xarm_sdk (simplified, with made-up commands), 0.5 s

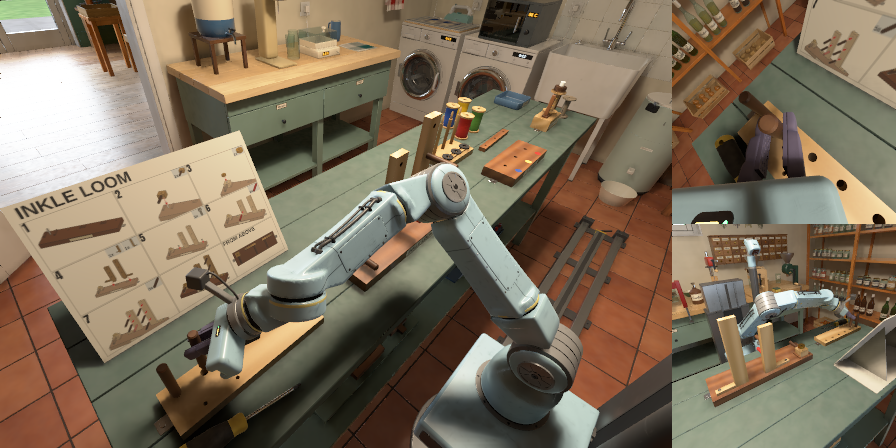R 483 507 102, 51 66 -54, 78 -63 -4, 14. Camera 140 576 601, 51 -57 -65, -72 -70 5
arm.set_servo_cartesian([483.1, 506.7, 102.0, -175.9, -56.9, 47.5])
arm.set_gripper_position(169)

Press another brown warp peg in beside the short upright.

arm.set_servo_cartesian([470.7, 458.9, 137.6, -147.5, -43.2, 5.3])
arm.set_gripper_position(0)
